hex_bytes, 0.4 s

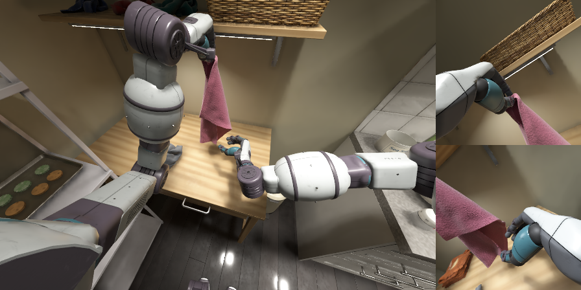R 38 507 464, -67 38 64, 70 2 72, 39, tips 22 29 153, 30 87 155, 6 88 154. L -31 161 555, 17 76 62, -22 64 -73, 0, tips 26 -51 151, 28 -73 155, 6 -69 153. Base. Head 12 48. Camera 1507, 0 74 67, 100 0 0

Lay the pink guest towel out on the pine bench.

7FD7FA8FE800800800AC4800800800800800800800800800800800800800800800FFF800800800800800800800800800800800800800800
